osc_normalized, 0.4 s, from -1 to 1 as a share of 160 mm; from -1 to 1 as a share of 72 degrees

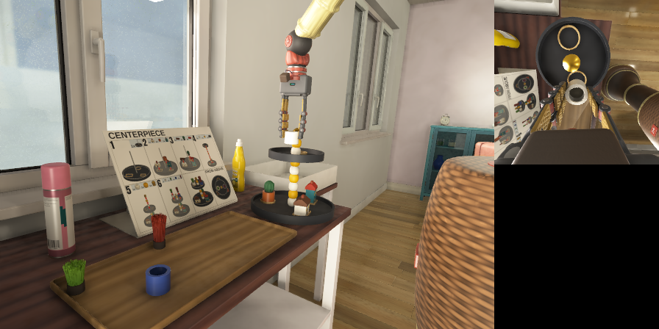R 606 -302 286, 0 1 -100, -100 -3 0, 45. Base. Camera 198 611 361, 53 -83 -19, -84 -54 4

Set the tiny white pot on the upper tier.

[0.000, -0.042, -0.166, 0.005, -0.002, -0.022, 0.36, 0.000, 0.000, 0.000]
